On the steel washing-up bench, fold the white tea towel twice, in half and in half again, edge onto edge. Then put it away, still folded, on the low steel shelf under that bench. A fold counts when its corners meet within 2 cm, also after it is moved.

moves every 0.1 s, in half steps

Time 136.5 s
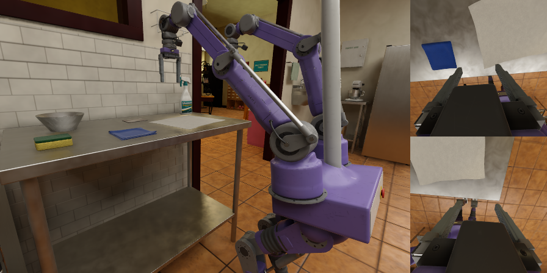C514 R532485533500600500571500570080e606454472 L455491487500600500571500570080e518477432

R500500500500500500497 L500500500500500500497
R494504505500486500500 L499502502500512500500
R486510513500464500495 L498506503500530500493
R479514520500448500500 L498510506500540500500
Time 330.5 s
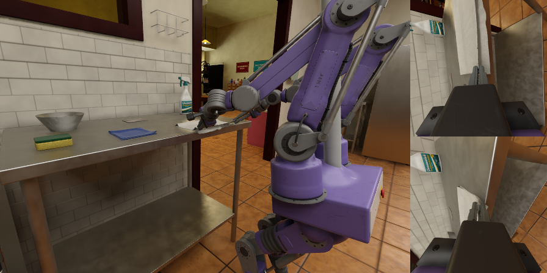C514 R539542514433557548540582459006e654453438 L491542465473553580540582459002e586451388

R510502490 L505502493
R506502495 L502502497
hold
hold
L500500500
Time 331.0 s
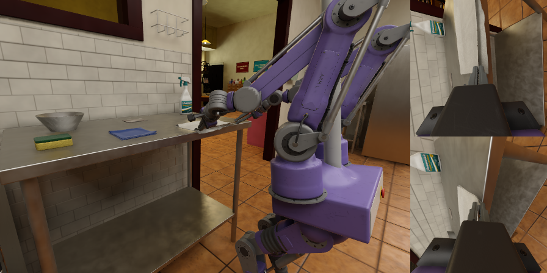C514 R540542513433557548540582459006e656454437 L492542464473553580540582459002e586451388

R500498500500500500512 L500498500500500500516
R499494502 L499494502
R499492502 L498490503
R500494500 L499492502
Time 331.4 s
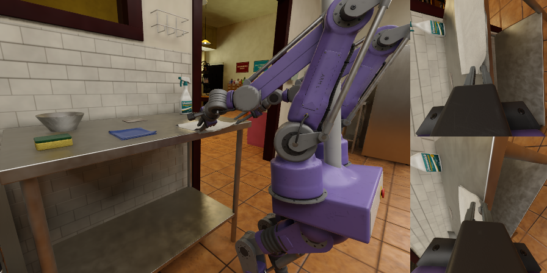C514 R540541513433557548540582459018e657454437 L491541465473553580540582459018e587451387

R502498497 L502496497
R510500490 L510498490
R516500484502500501503 L516500484500500500504
R521498480 L519498479
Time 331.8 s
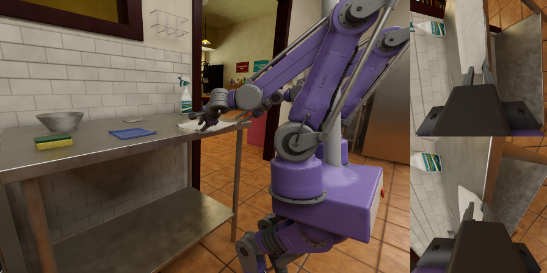C514 R541541512433557548540582459021e660456435 L493541463473553580540582459022e591452386

R522498479500500500503 L522498479
R524496475 L524496475
R524494475 L524494475
R516496484 L517496485
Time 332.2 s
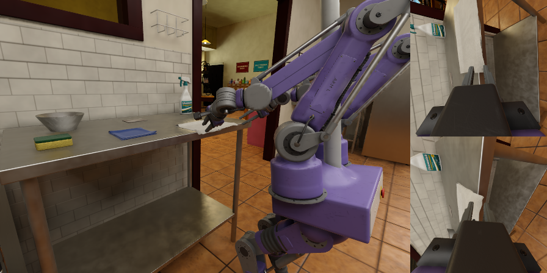C514 R547540506433557548540582459024e671463430 L498540457473553580540582459022e601456385

R505500493 L505500496500500500503
hold
hold
hold
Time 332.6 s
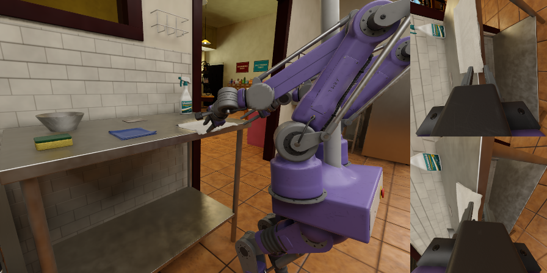C514 R547540505433557548540582459024e673464430 L499540457473553580540582459025e602456385

hold
hold
L500500500
hold
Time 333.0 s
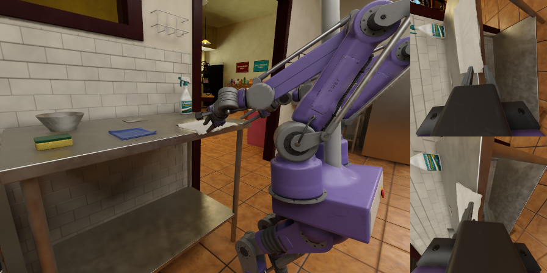C514 R548540505433557548540582459024e673464430 L499540457473553580540582459025e602457385

hold
R501504498502502501503 L498478503495482487500
R502506497504504501505 L499458509490464476500
R502508497504504501500 L503454514489458473500
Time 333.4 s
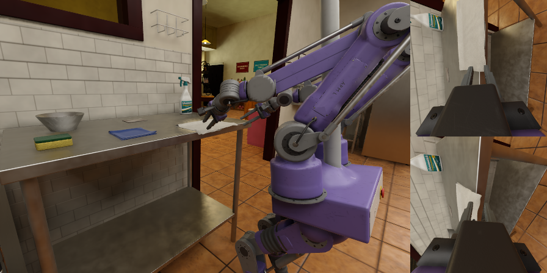C514 R548541505434556550539583460029e673463432 L499535458468559574553576462025e609461377

R501508496504502501500 L501458520489458473500
R498508499504502501500 L498468528491460472500
R498508499503504499500 L500476532491460474500
R500508500503504499504 L502480536491460474503
